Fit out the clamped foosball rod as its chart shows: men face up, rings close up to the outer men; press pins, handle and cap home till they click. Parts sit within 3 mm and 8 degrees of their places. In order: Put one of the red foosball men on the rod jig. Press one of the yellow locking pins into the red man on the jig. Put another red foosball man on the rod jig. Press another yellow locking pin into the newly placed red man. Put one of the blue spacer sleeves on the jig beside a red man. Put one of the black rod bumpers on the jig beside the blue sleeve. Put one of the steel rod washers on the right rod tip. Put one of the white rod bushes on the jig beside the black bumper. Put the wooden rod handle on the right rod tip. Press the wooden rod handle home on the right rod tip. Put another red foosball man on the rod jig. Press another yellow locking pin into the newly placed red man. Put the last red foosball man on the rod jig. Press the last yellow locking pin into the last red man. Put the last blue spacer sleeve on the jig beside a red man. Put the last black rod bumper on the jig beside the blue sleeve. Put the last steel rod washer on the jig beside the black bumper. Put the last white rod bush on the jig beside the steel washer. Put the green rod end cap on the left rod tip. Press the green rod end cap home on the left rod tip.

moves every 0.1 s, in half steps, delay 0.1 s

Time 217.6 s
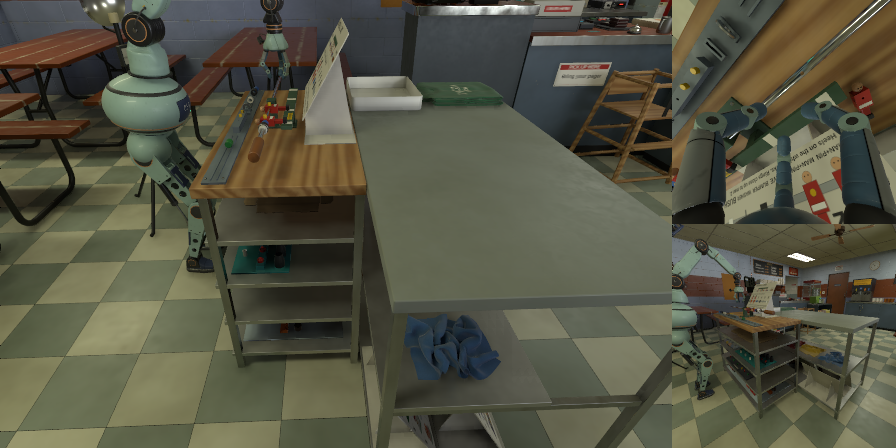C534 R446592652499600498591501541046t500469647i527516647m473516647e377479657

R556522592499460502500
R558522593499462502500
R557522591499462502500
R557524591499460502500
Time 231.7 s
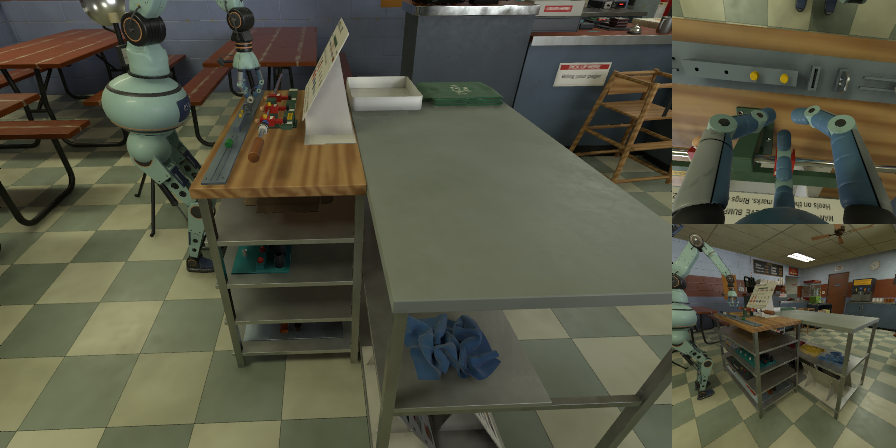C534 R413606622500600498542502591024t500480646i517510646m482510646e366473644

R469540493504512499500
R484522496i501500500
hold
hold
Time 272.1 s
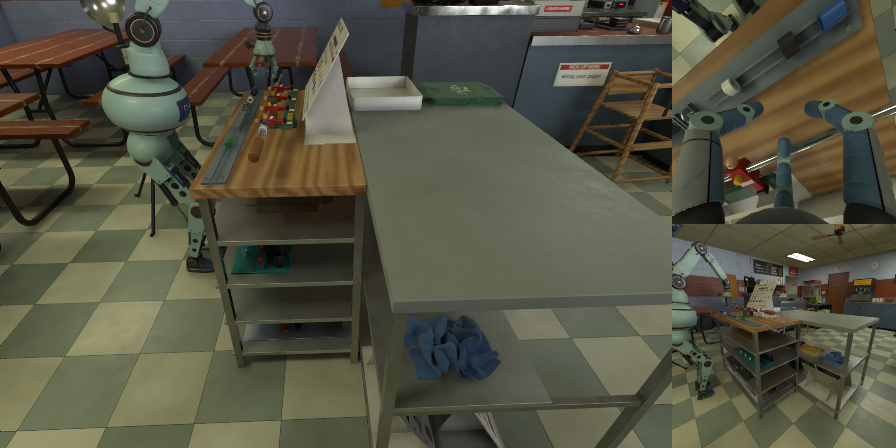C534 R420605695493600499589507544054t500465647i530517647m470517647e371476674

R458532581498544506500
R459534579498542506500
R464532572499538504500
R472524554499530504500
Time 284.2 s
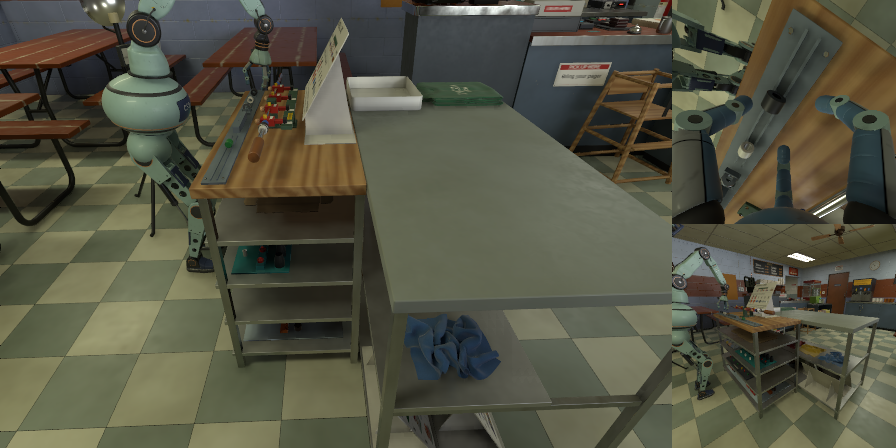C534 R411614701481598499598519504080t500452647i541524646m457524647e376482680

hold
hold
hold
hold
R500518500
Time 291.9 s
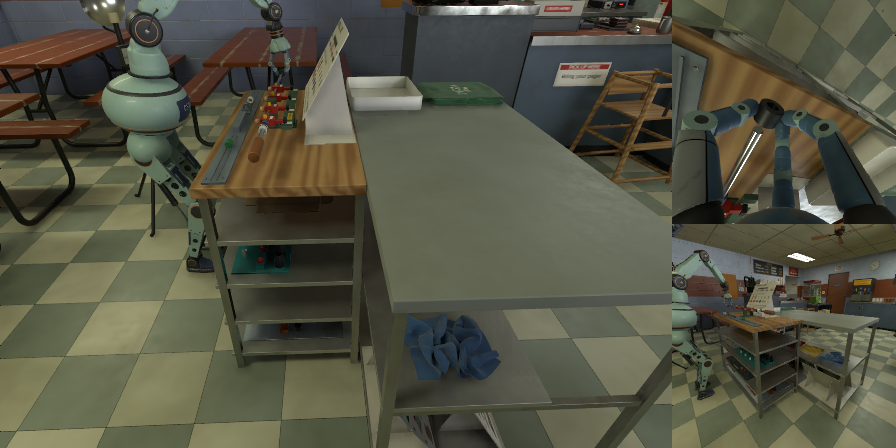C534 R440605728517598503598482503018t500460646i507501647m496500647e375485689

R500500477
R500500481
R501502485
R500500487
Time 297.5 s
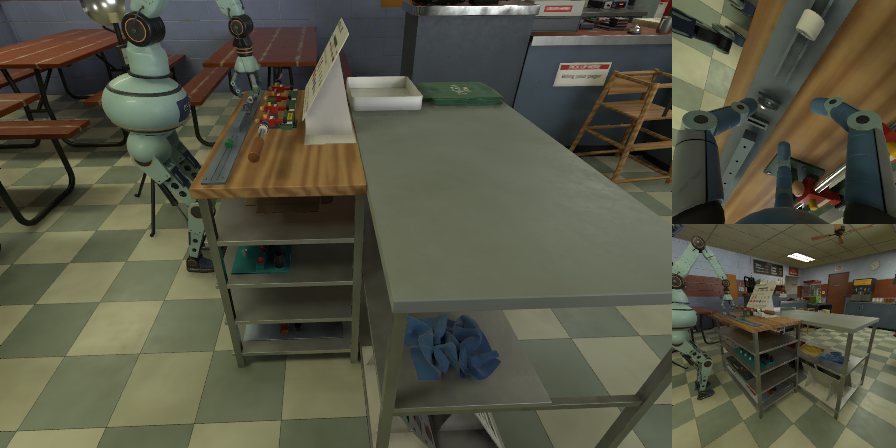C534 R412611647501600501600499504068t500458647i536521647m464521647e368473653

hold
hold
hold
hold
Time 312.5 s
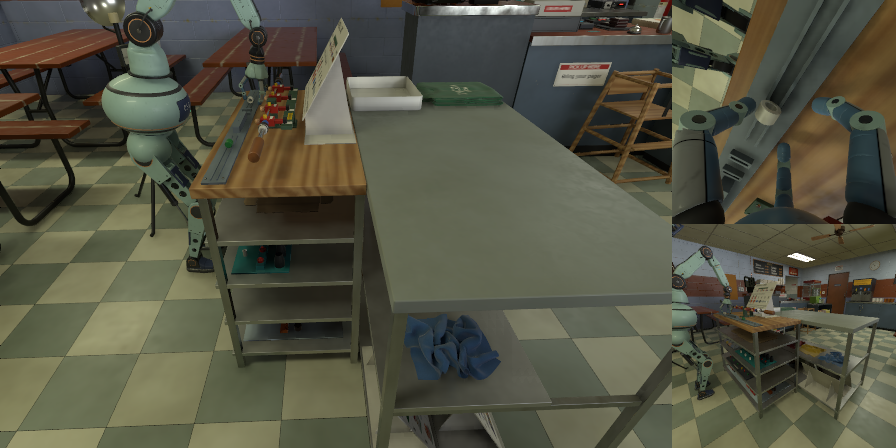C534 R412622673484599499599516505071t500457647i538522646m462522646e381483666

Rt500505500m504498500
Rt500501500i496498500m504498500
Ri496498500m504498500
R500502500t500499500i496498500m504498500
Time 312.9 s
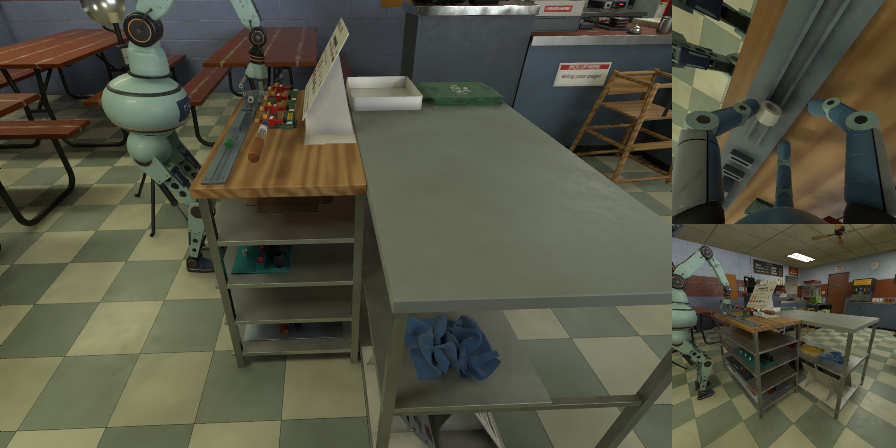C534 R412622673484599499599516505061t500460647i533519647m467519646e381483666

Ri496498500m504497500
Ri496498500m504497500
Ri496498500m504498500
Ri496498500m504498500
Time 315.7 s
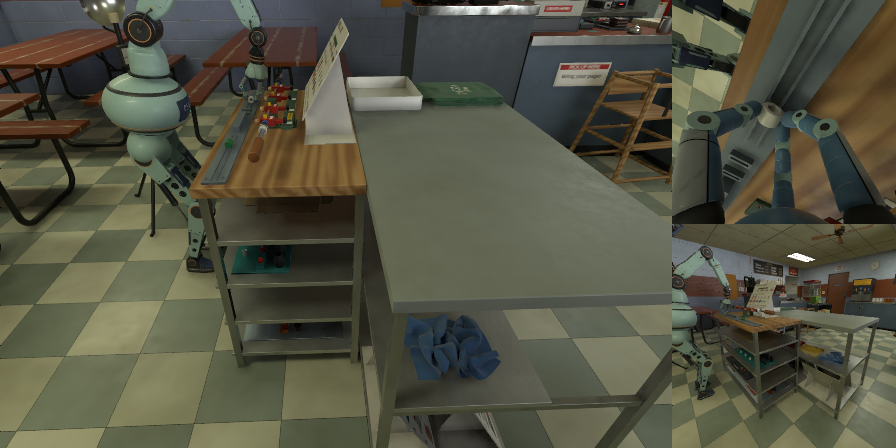C534 R412622673484599499599516505016t500464646i506501645m494501645e381483666

Ri487495493
hold
R500500500
R498500499
R496502501t500510498i486494492m514494492
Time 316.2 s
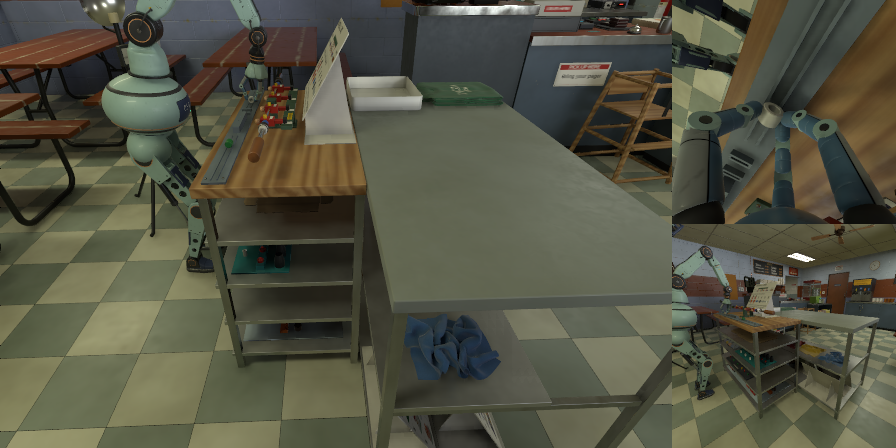C534 R412622673484599499599516505015t500464646i506501646m495501646e381483666

hold
R498500499
hold
Ri485493491
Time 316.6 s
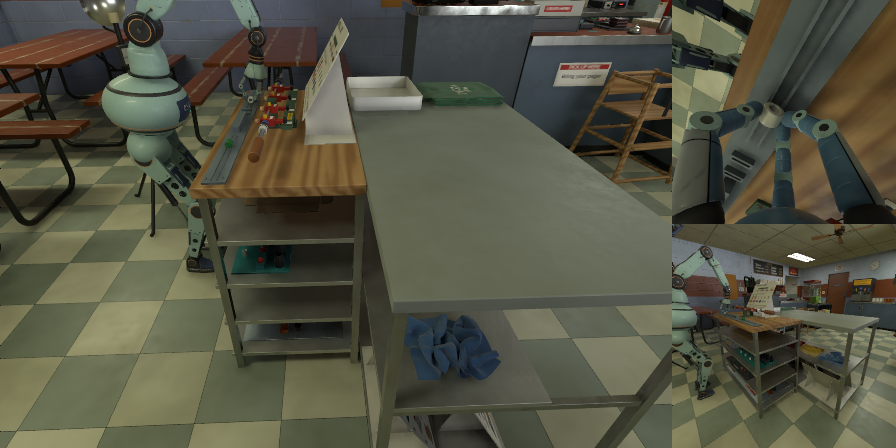C534 R411622673484599499599516505015t500465646i506502646m495502646e381483666

R500496500
R502476505
R505456515499498497500
R514456543500500494500
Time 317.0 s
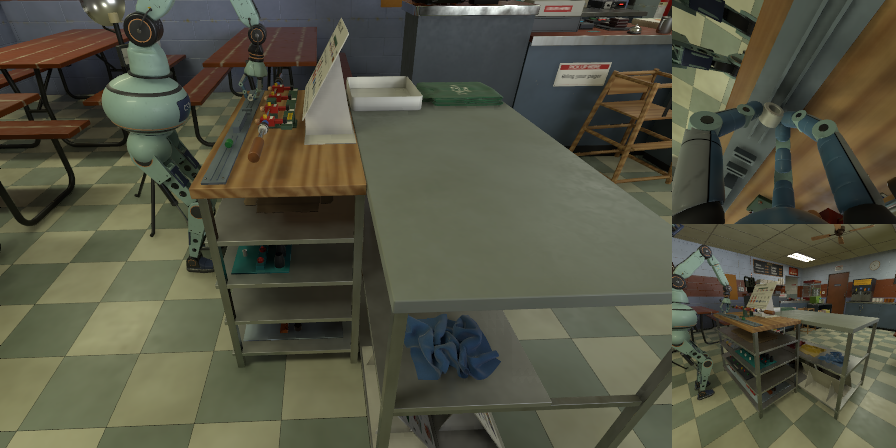C534 R412617674485599499599515506015t500465646i505502646m495502646e377480666

R527466573501500490500
R534470589500500487500
R534472589500502487500
R533474591502502488500
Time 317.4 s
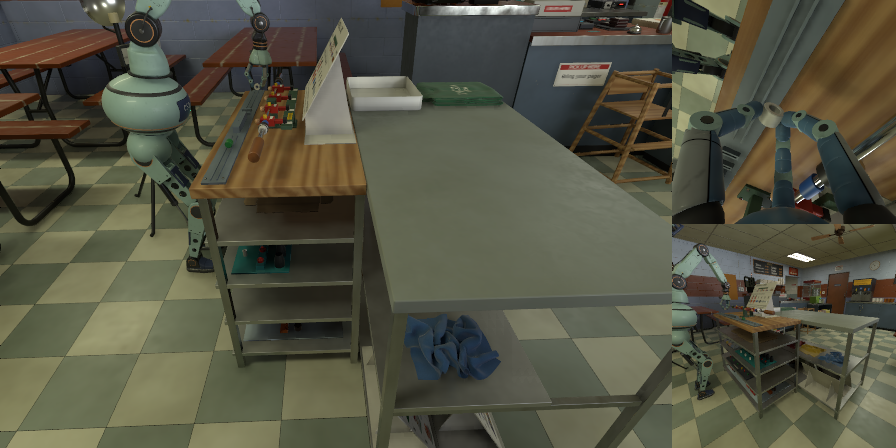C534 R419610692493600499600507505015t500465646i505501646m494502646e373478674

R533474591502500488500
R533474591503500486500
R533474591503500486500
R534474589503500486500
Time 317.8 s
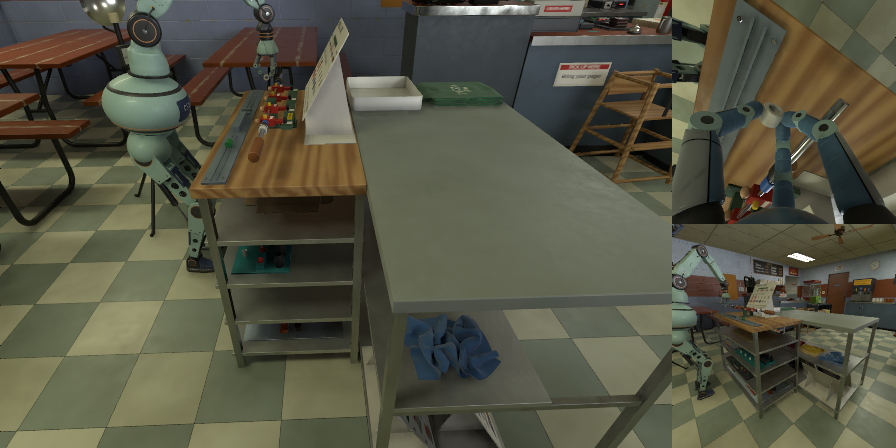C534 R426604712503600500600497505015t500465646i505501646m494502646e371479682

R537478588503502486500
R539492574503502486500
R544508556504500484500
R538522524502500488500
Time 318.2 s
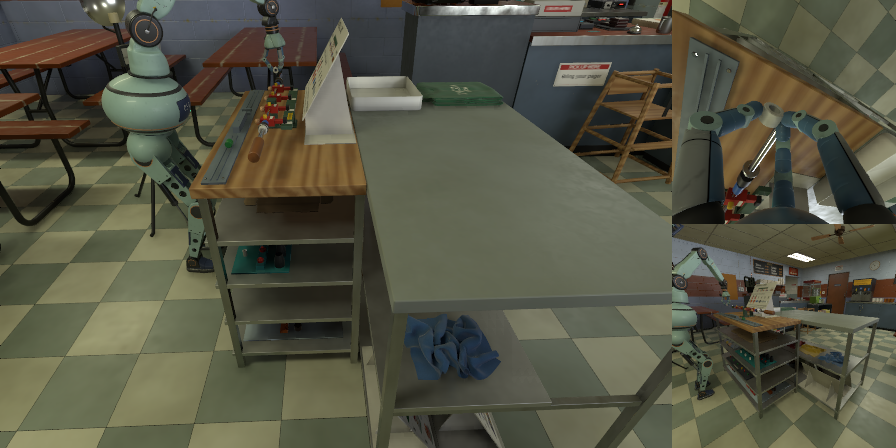C534 R436602728514599502599486504015t500465646i505502646m494502646e373483689

R525526496501500492500
R512518490
R504506495
hold
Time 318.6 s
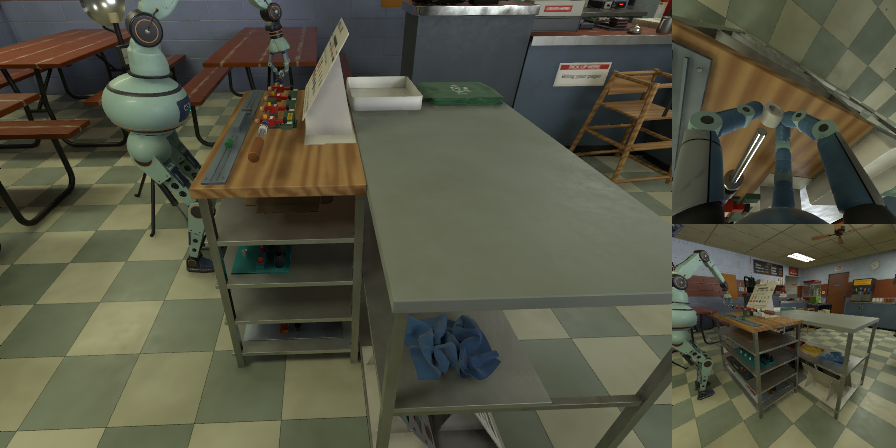C534 R439606728517599502598483504015t500465646i505502646m494502646e375485690

hold
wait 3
R500500487
R500500477
R500500477
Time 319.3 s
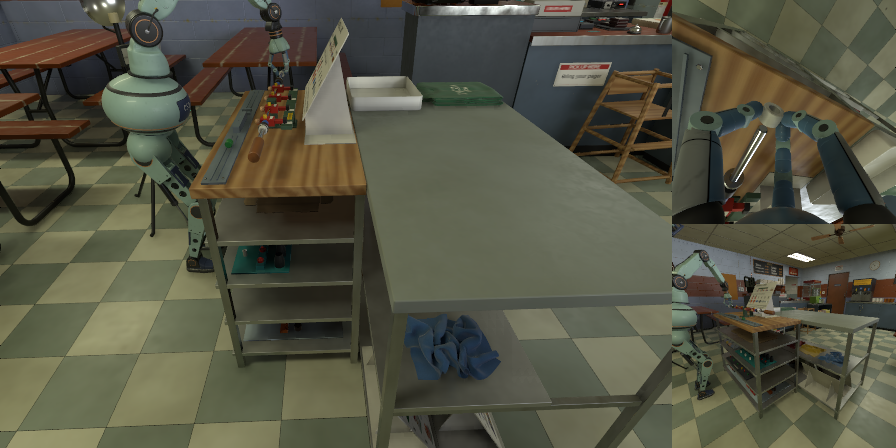C534 R439606725517598502598483504015t500465646i505502646m494502646e375484688

R500500481
R501500485
R500500487
R501500492
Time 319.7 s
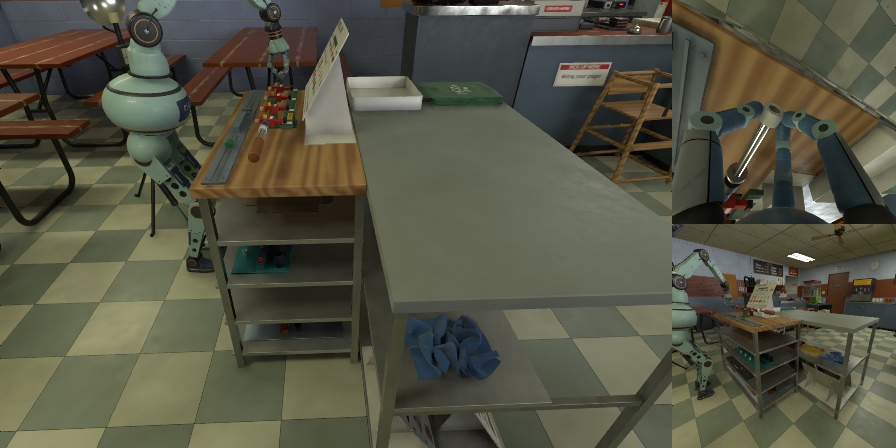C534 R439606722517598502598483504015t500465646i505501646m495502646e375484687

hold
hold
R501500475503500499500
R503500446504500499500
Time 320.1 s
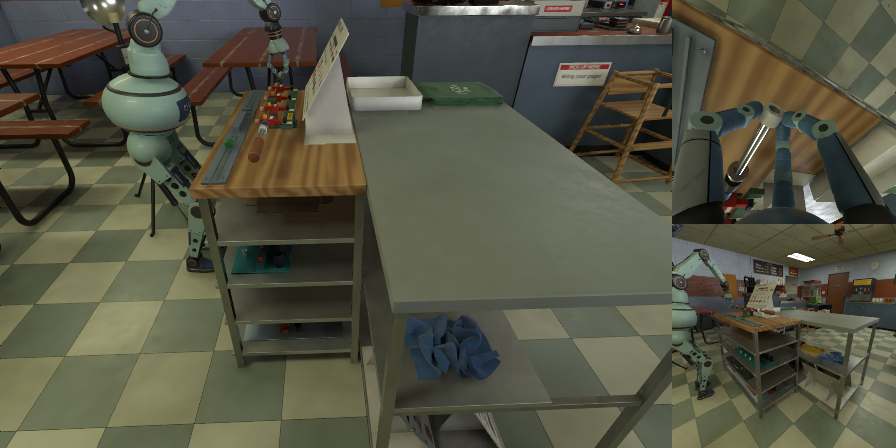C534 R439606720518598503598482504015t500465646i505501646m495502646e375483685

R505502421506500500500
R506502411506498500500
R504500412
R504500423500500500500
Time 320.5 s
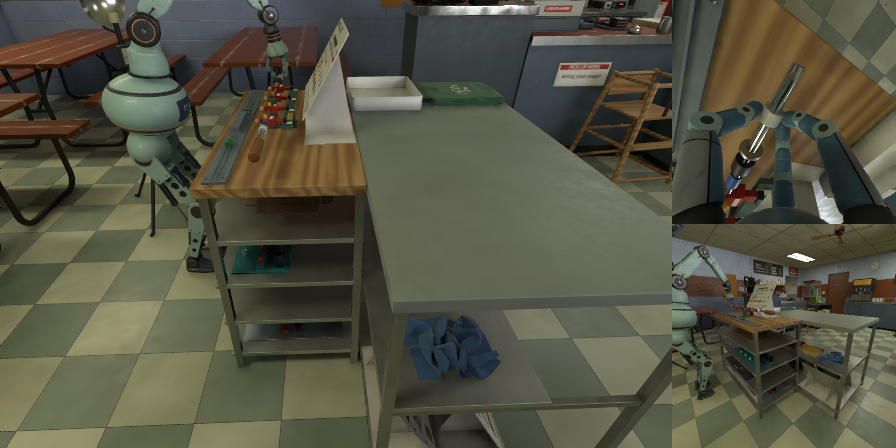C534 R440605701517598507598482504015t500465646i506501646m495502646e374479676

R503502437
R503502450
R502502454
R503502456
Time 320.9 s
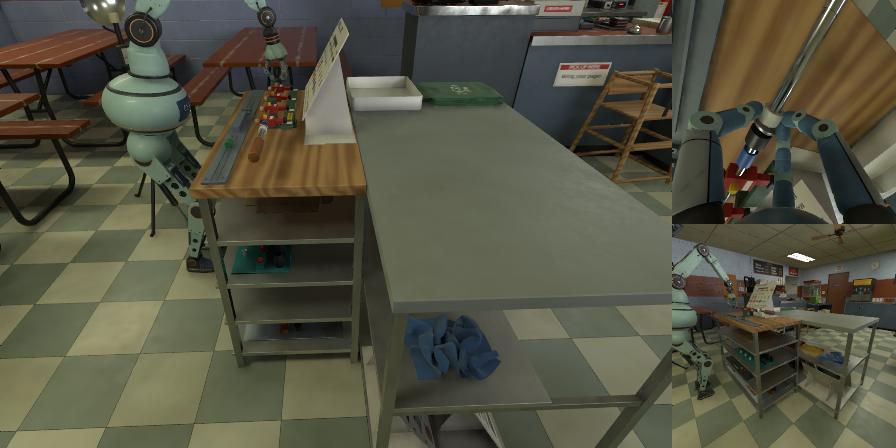C534 R441606689517598507598482504015t500465646i506501646m495502646e374478670

R502502458
R503502463
R502502477
hold
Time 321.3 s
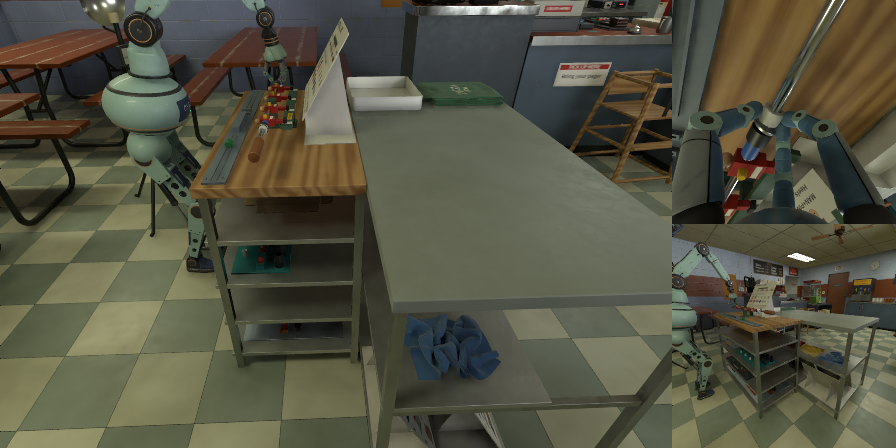C534 R441606682517598507598483504015t500465646i506501646m495502646e374478667

hold
hold
Rt500505499i492497496m507497496
Rt500499500i499500500m501500500
Rt500498500i502501500m498501500
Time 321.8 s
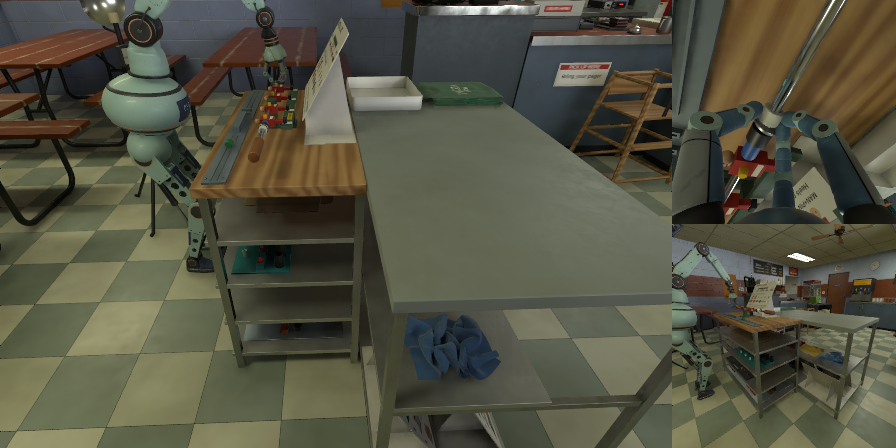C534 R441606681517598506598483504015t500465646i506501646m495502646e374478667

Rt500496500i504502500m496502500
Rt500490500i513508500m486508500
Rt500479500i528517500m472517500
Rt500486500m469519499
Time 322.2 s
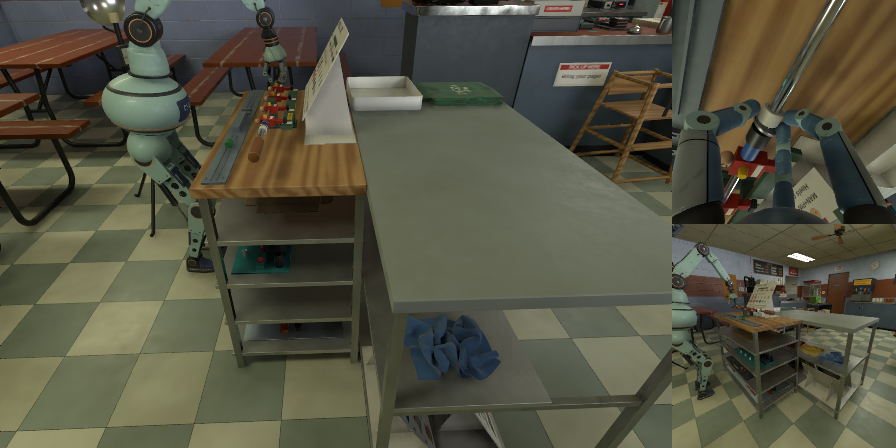C534 R441606681517598506598483504032t500457647i513506647m487506646e374478667

Rt500496500m478514499
Rt500506500i508505499m492505500
Rt500509500
Rt500510500m502499501
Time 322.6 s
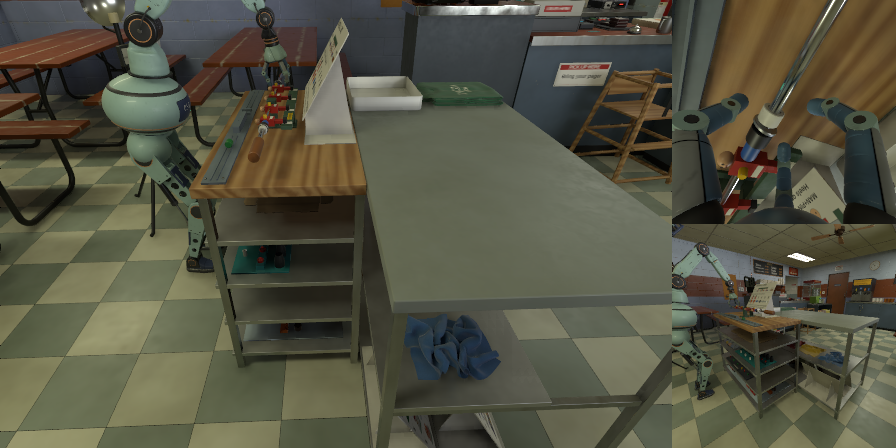C534 R441606681517598506598483504073t500450647i535519647m463522646e374478667

Ri500501500
hold
Rt500502500
hold
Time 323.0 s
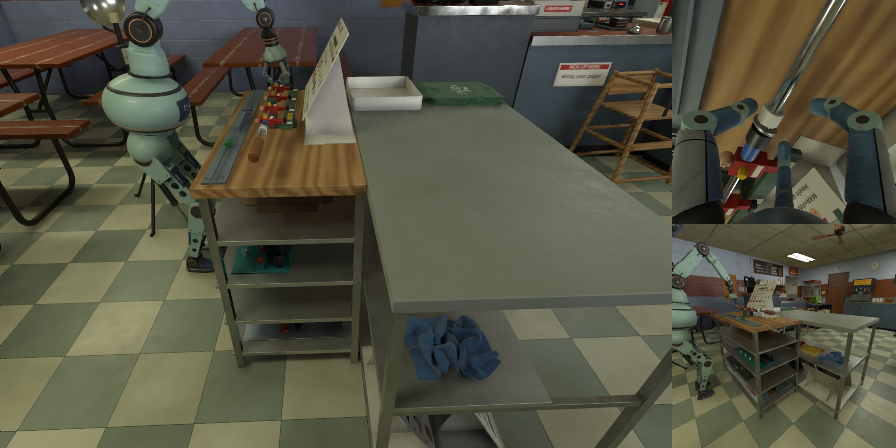C534 R441606681517598506598482504066t500459647i535520646m464521647e374478667

R498500499
R498498506497500501500
R498496516491500501500
R502496524490502499500
R503498529
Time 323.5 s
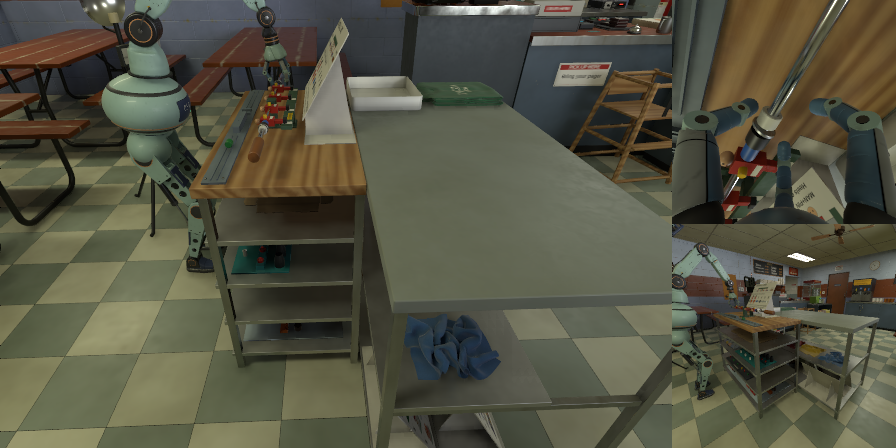C534 R441605684517598502598483504066t500459647i535520646m464521647e374478669

R507498522498500499500
R514498509
R513500498
R507502488
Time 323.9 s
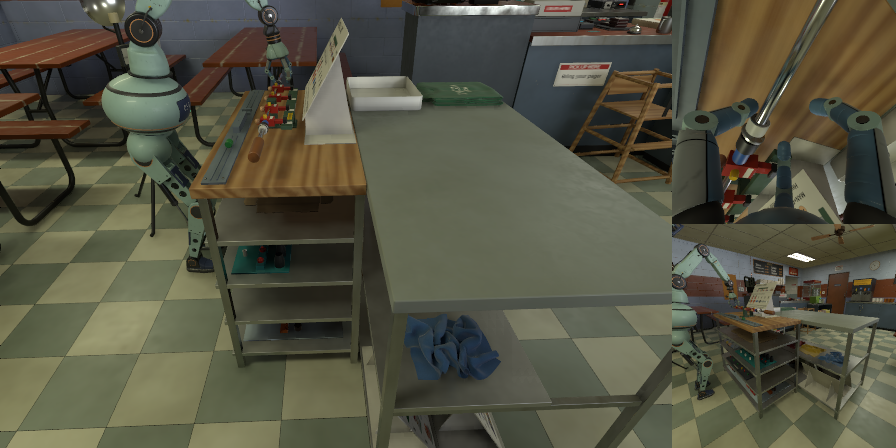C534 R443605687518598501598482504066t500459647i535520646m464521647e375479671

R501500479
R500500477
R502500484
R501500492
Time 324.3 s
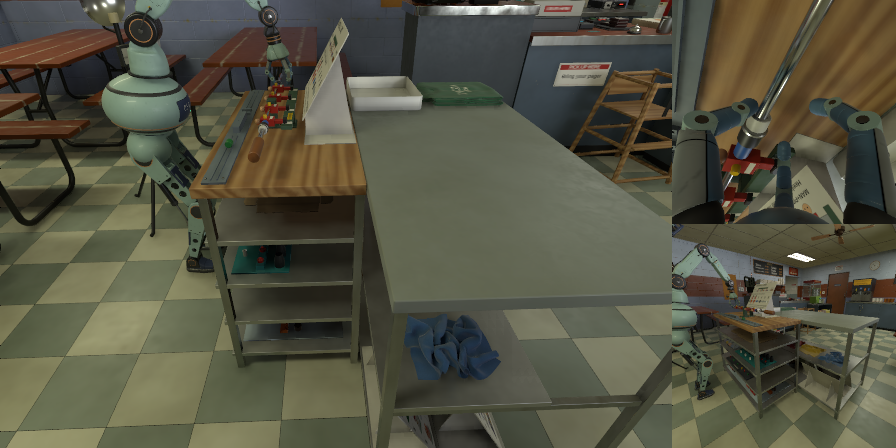C534 R443605683518598501598482504066t500458647i535520646m464521647e375479669

hold
hold
hold
R501500504t500502500
R498498512
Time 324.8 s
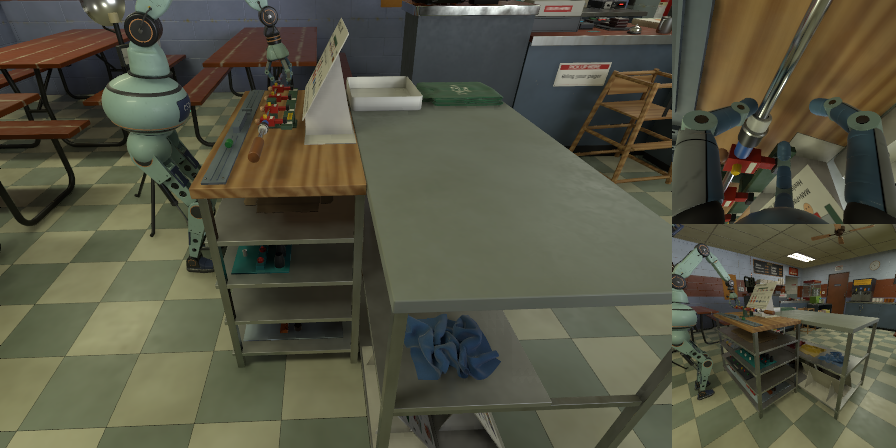C534 R443605683518598501598482503067t500458647i535520646m464521647e375479669

R495488513
R493476513
R495458509t500499500
R495448496
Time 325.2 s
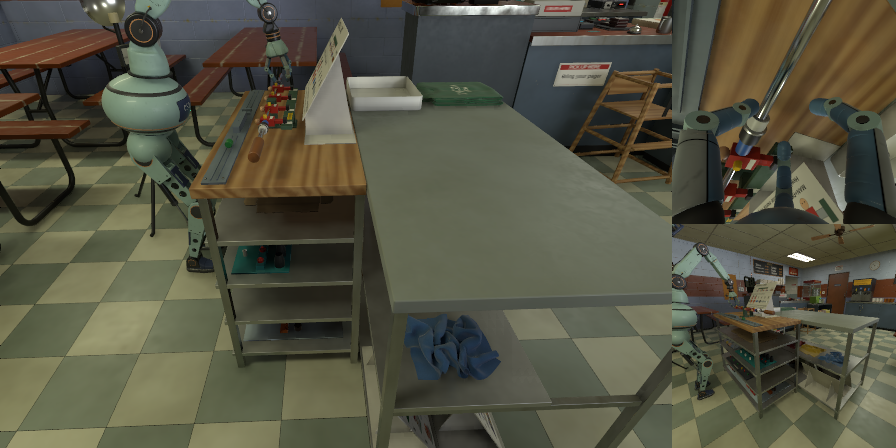C534 R442600686518598501598482504065t500460647i535520646m464521647e372476669

R489464460499500504500
R480490425500500506500
R474502406500500506500
R474502399500500506500
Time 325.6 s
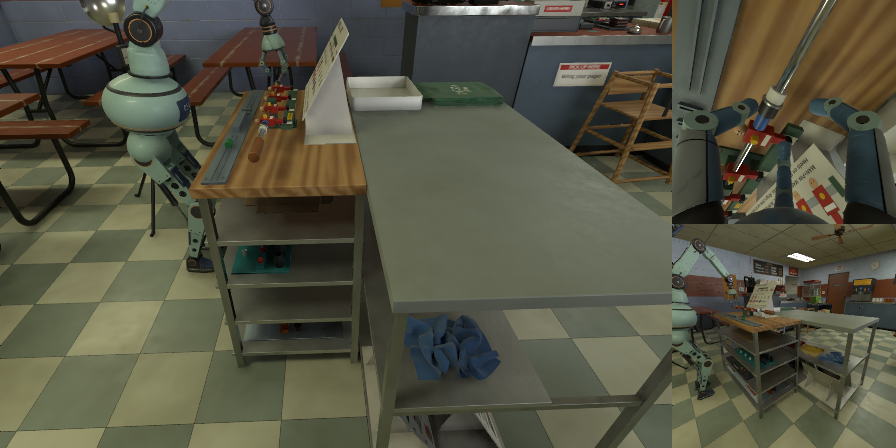C534 R439595675515599501599485504066t500459647i535520646m464521647e368473666

R474502401500500506500
R474502401499500508500
R474502399499500508500
R473504399497500508500
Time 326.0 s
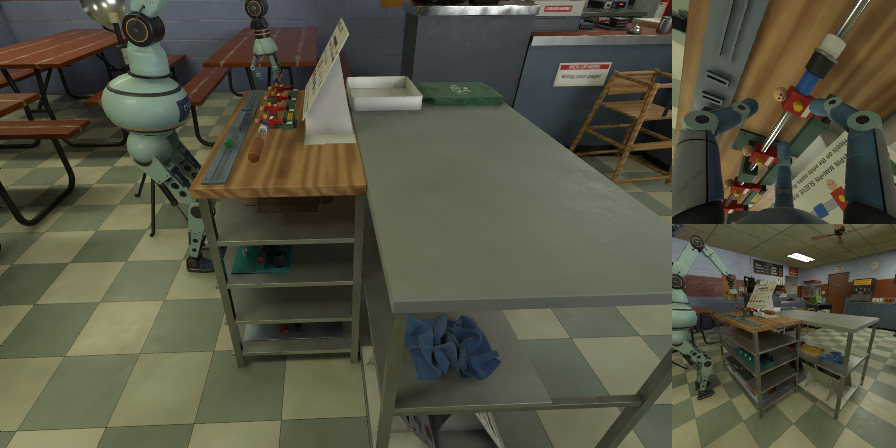C534 R432596650509600501599491504066t500459647i535520646m464521647e365471655

R473502399498500506500
R473502399498500506500
R474504399497500508500
R478506401499500508500
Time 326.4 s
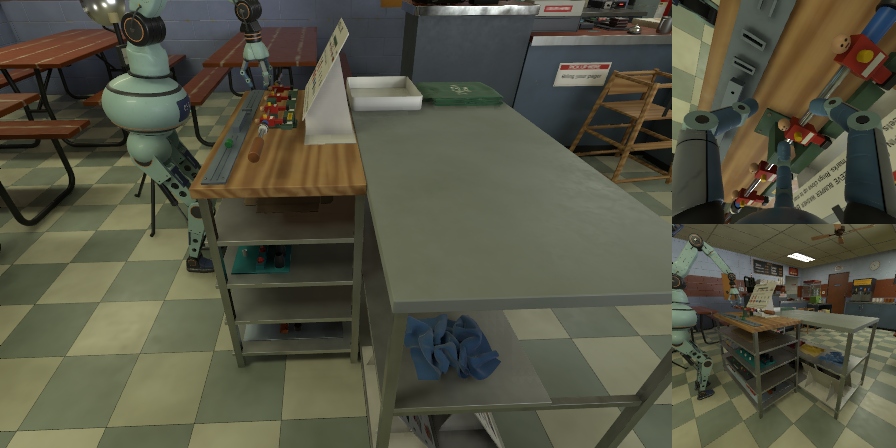C534 R427596630506600501600494504066t500459647i535520646m464521647e365471649

R479510399499500508500
R481514400497500508500
R485516401498500506500
R487518400498500506500
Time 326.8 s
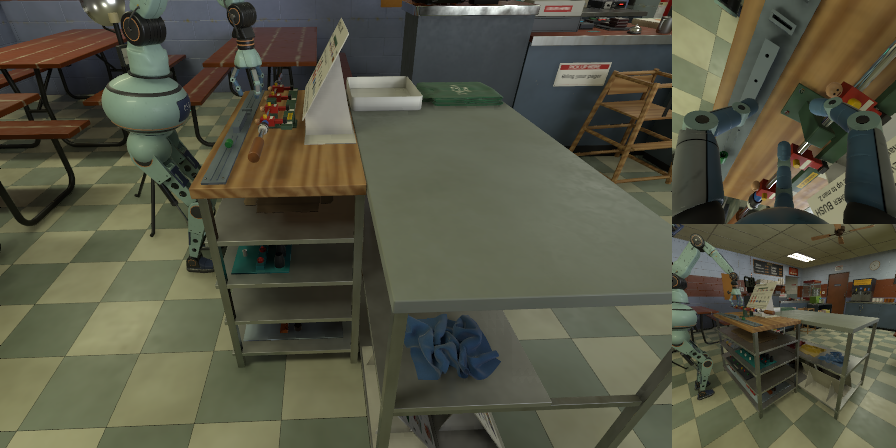C534 R422599605499600501600501505066t500459647i535520646m464521647e368475636

R488522398497500508500
R491526401497500508500
R493528402498502506500
R492528399498500506500
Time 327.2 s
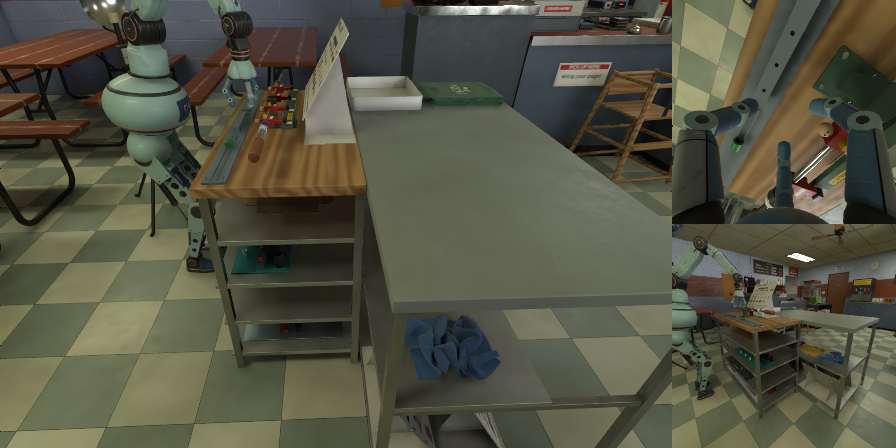C534 R419605582494600501600506504066t500459647i535520646m464521647e372484624

R493526400497500508500
R493528402497500508500
R492528404498500506500
R494524411499500504500
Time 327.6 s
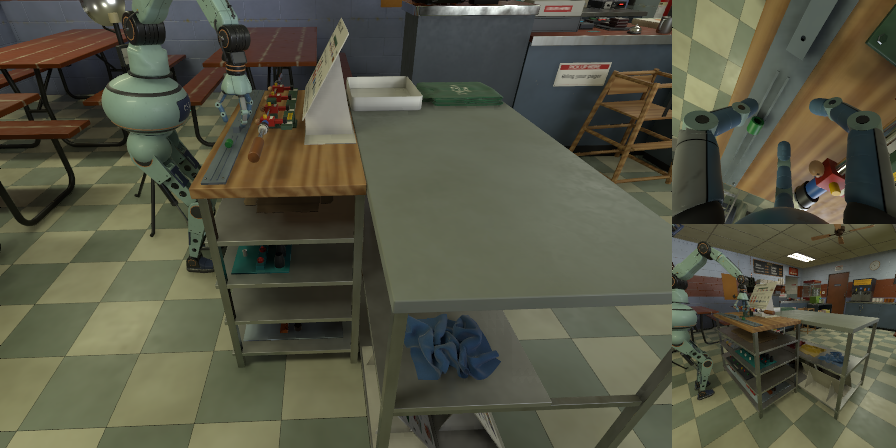C534 R417611560489599500599511504066t500459647i535520646m464521647e375496610

R495520430499500504500
R497514450499500504500
R499506474
R500502494
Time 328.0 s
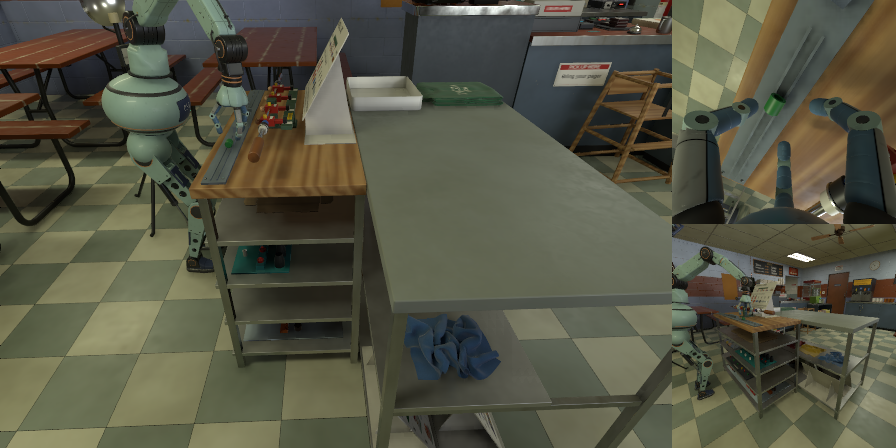C534 R416614549486599500599514504066t500459647i535520646m464521647e376504603

hold
hold
hold
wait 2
R502520501
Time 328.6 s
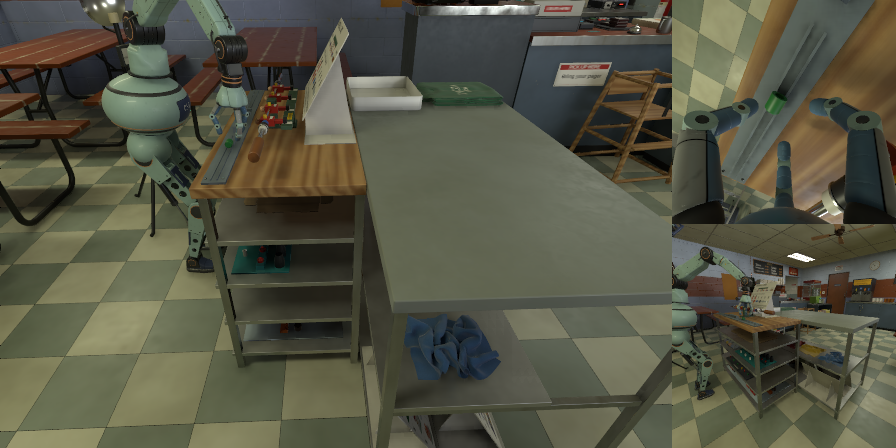C534 R416614549486599500599514504066t500459647i535520646m464521647e376504604

R503538499500498500500
R503540499
R500532500
R500520500
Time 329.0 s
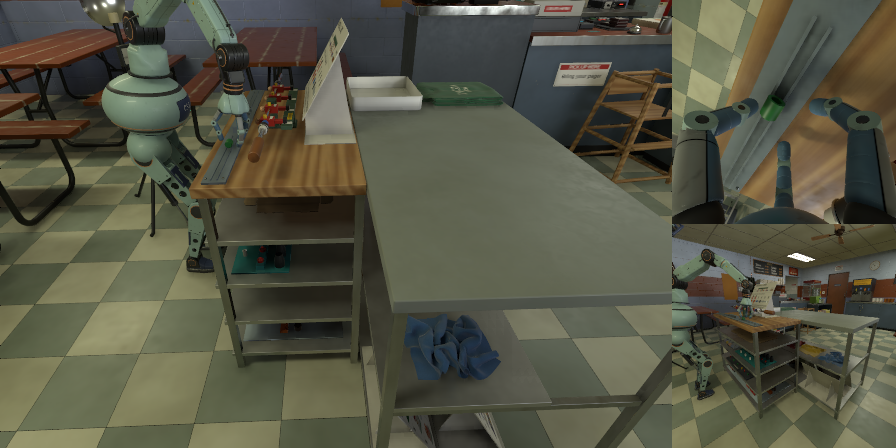C534 R416621549486599500599514505066t500459647i535520646m464521647e378508602

hold
R500500500
Rt500505500i496498500m505497500
hold
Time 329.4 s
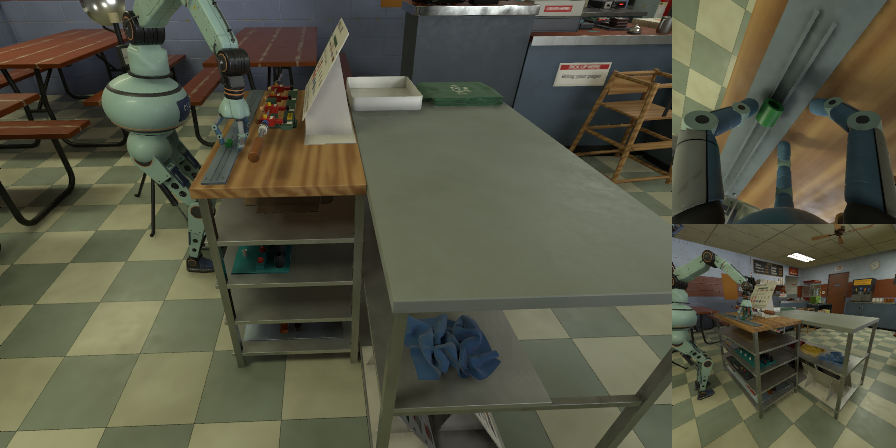C534 R416623549486599500599514505065t500460647i535520646m465520647e378509602

Rt500506500i496498500
Rt500500499i496498500m505497500
Ri496498500m505497500
Rt500499500i496498500m505497500
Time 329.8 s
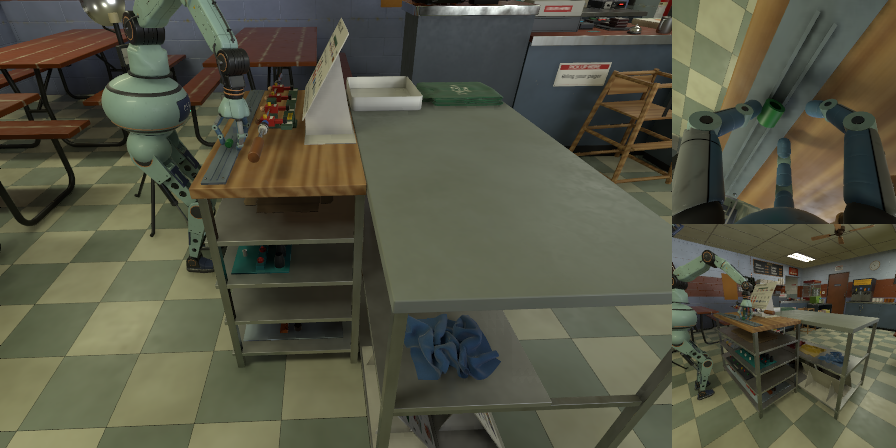C534 R416622549486599500599514505055t500462646i530518646m471517647e378509602

Ri496497500m505497500
Ri496497500m505497500
Ri496497500m505497500
Ri496498500m505497500
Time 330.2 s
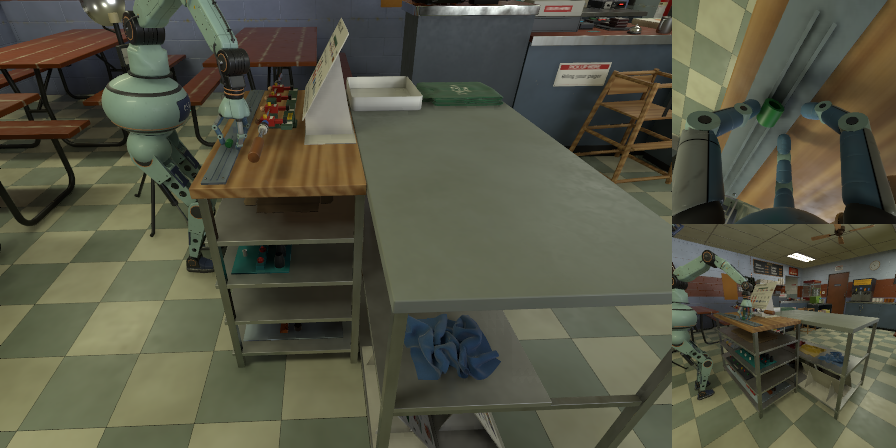C534 R416622549486599500599514505048t500461647i526515646m476514647e378509602

Ri496498500m505497500
Ri496498500m505497500
Ri496498500m505497500
Ri496498500m505497500
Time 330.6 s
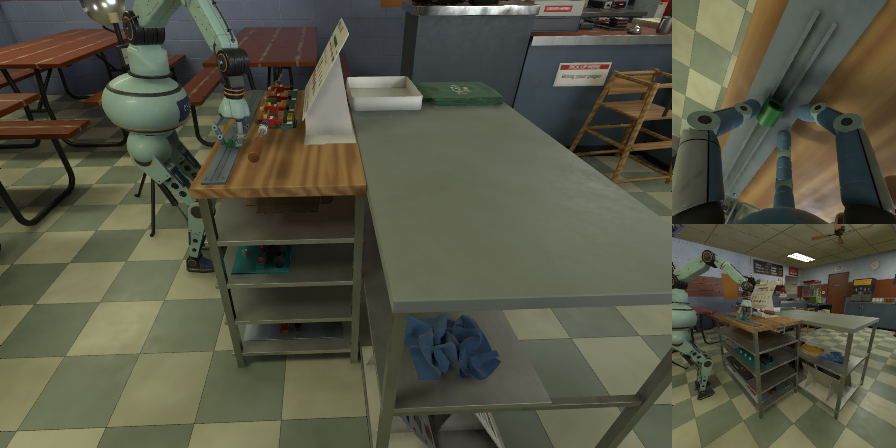C534 R416622549486599500599514505039t500461647i521512646m483510647e378509602

Ri496498500m505497500
Ri496498500m505497500
Ri496498500m505497500
Ri496497500m505497500
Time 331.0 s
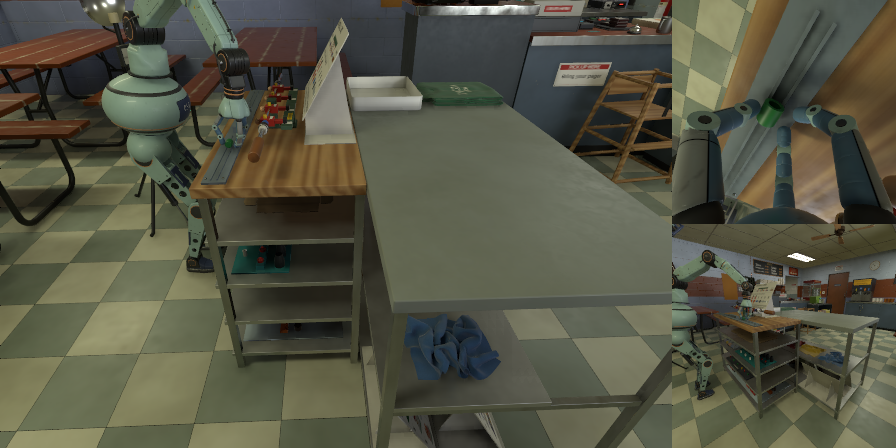C534 R416622549486599500599514505032t500461647i517510647m488507647e378509602

Ri496497500m505497500
Ri496497500m506497499
Ri496498500m506497499
Ri495498500
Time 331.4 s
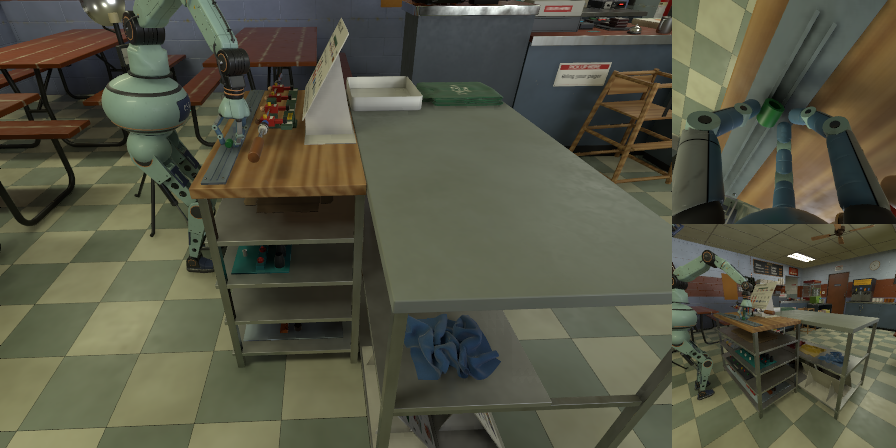C534 R416622549486599500599514505024t500461647i512507647m494504647e378509602

Ri495498500
Ri495497500m501499500
Ri495497500
Ri494497500
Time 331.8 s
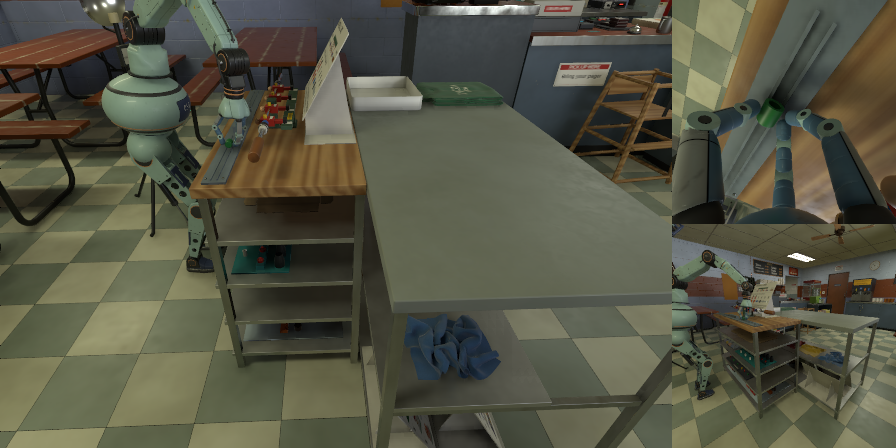C534 R416622549486599500599514505020t500461647i509505648m495502647e378509602

Rt500504499i495497497m505498497
Rt500508498i491495493m510495494
Rt500512497i487493490m515493490
Rt500511497m515494490
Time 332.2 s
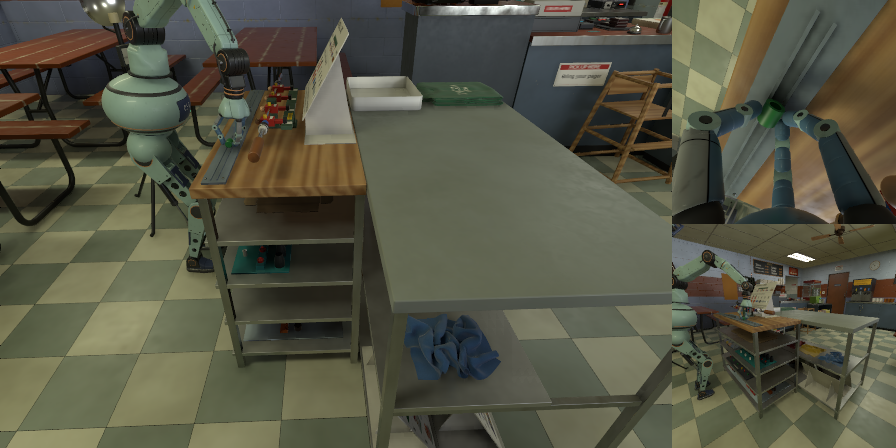C534 R416622549486599500599514505015t500465646i507502646m496500646e378509602

Rt500511497i486494491
Rm515494491
hold
R498500499
R496500501
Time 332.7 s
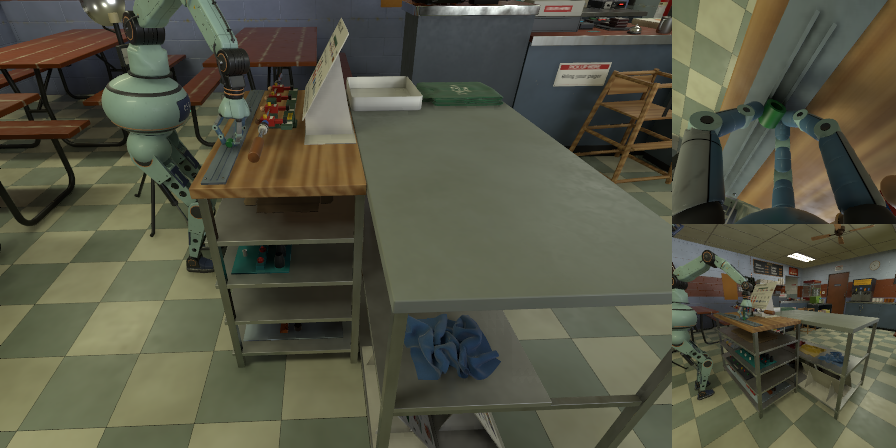C534 R416622549486599500599514505014t500466646i507502646m496500646e378509602

Rm515493491
hold
hold
R499476508500496500500
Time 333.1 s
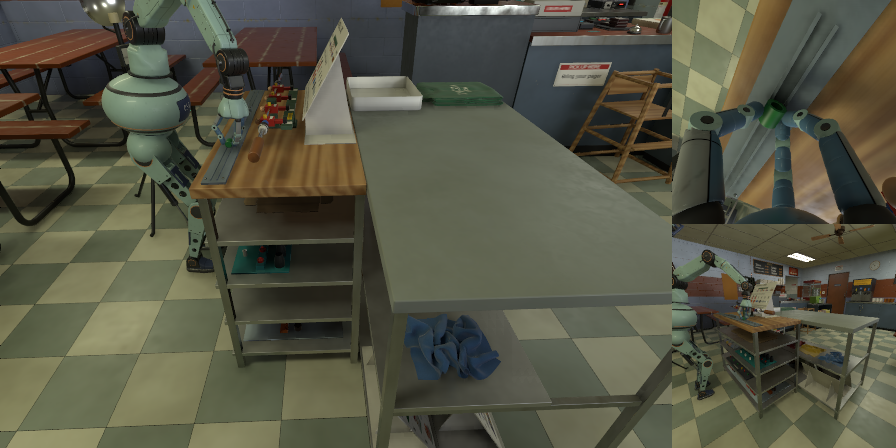C534 R416622549486599500599514505014t500466646i507502646m496500646e378508602

R500454523501488498500
R500460559503472497500
R500480594505458498500
R501488609506452496500
